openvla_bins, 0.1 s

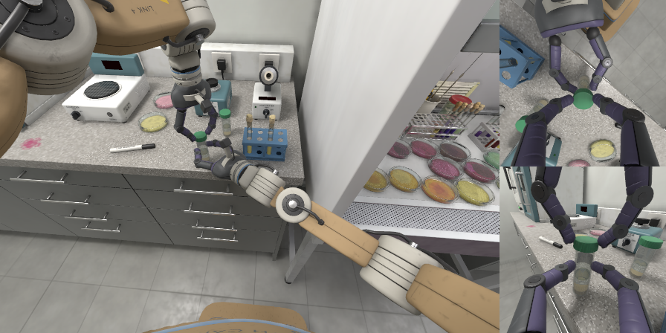R -130 -51 597, -70 -41 58, 70 -54 46, 22, tips 0 -19 146, 0 20 147. L -132 -89 563, -1 65 76, -80 46 -40, 28, tips 0 23 146, 0 -22 147. Camera 481, 0 -65 -76

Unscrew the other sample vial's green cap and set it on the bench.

128 128 128 128 128 128 15 128 128 128 128 128 128 128 128 128 128 128 128 0 128 127 128 128 128 128
